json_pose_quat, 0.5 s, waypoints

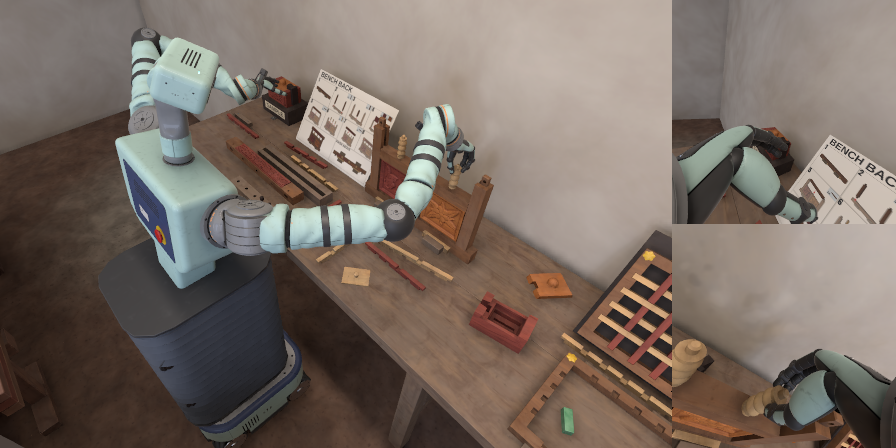R 673 -349 292, 0 -5 -100, 94 -33 2, 18, tips 13 22 104, 20 54 105, 6 52 106. L 561 339 301, 84 -23 -50, -26 -96 0, 70, tips 13 2 104, 20 -80 105, 6 -80 105. Base. Camera -168 -798 1001, 45 52 -72, 75 -66 0
{"right": {"position": [0.673, -0.349, 0.292], "rotation": [0.022, 0.816, 0.578, -0.014], "gripper": 0.018, "thumb": [0.013, 0.022, 0.104], "index": [0.020, 0.054, 0.105], "middle": [0.006, 0.052, 0.106]}, "left": {"position": [0.561, 0.339, 0.301], "rotation": [0.067, 0.858, -0.115, 0.495], "gripper": 0.070, "thumb": [0.013, 0.002, 0.104], "index": [0.020, -0.080, 0.105], "middle": [0.006, -0.080, 0.105]}, "base": [0.000, 0.000, 0.000]}

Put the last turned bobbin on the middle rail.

{"right": {"position": [0.675, -0.348, 0.287], "gripper": 0.003, "thumb": [0.013, 0.029, 0.103], "index": [0.019, 0.051, 0.104], "middle": [0.005, 0.047, 0.104]}, "left": {"position": [0.562, 0.339, 0.301], "middle": [0.006, -0.081, 0.105]}}
